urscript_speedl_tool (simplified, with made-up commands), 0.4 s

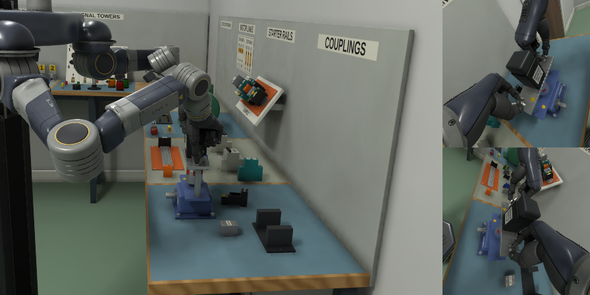R -38 352 1163, 1 100 0, 29 -1 96, 3, tips 15 34 124, 16 59 125, 6 45 63, -10 43 56, -22 42 51. L -63 338 1317, 4 100 -5, -87 6 49, 3, tips 15 -33 124, 16 -58 125, 7 -45 62, -10 -43 56, -22 -42 51. Base. Camera 529, 1 27 96, 100 -5 0

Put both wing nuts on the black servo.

right: speedl(in_tool([-0.002, 0.000, 0.004, 0.00, 0.00, 0.00]), a=5)
right: rq_move(255)
right: set_thumb([0.000, 0.000, 0.000])
right: set_index([0.000, 0.000, 0.000])
right: set_middle([0.000, 0.000, 0.000])
right: set_ring([0.000, 0.000, 0.000])
right: set_little([0.000, 0.000, 0.000])
left: speedl(in_tool([-0.001, 0.001, 0.034, 0.00, 0.00, 0.00]), a=5)
left: rq_move(255)
left: set_thumb([0.000, 0.000, 0.000])
left: set_index([0.000, 0.000, 0.000])
left: set_middle([0.000, 0.000, 0.000])
left: set_ring([0.000, 0.000, 0.000])
left: set_little([0.000, 0.000, 0.000])
set_base([0.000, 0.000, 0.000])
